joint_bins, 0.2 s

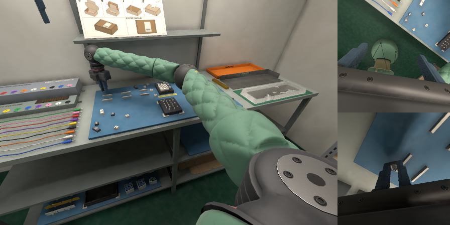R joints 85 33 -78 71 82 -97 98, 974 -247 49, 0 -1 -100, -88 -48 0, 17. L joints 125 25 -88 98 -56 102 -103, 641 -26 436, 0 0 -100, 0 -100 0, 110. Torso joints 486. Base. Camera 131 -56 460, 61 -51 -60, -64 -77 1

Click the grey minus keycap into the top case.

124 146 131 153 130 126 154 28 127 128 128 129 128 127 128 255 130 128 128 128
